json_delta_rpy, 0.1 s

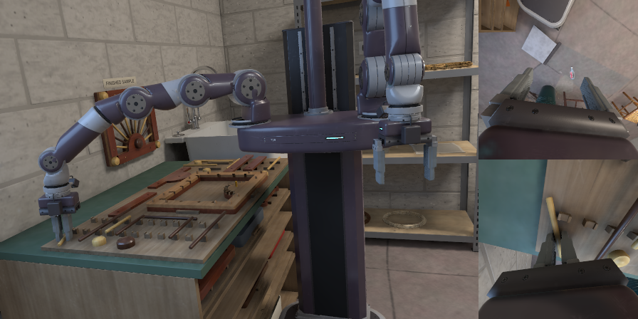R 376 -673 25, 2 -6 -100, -42 90 -7, 16. L 288 229 176, 1 0 -100, -29 96 0, 94. Base. Camera 1166 182 435, -91 -34 -22, -33 94 -10

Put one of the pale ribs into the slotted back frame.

{"right": {"position": {"x": 0.1, "y": -0.2, "z": -0.3}, "grip": 0.00}}
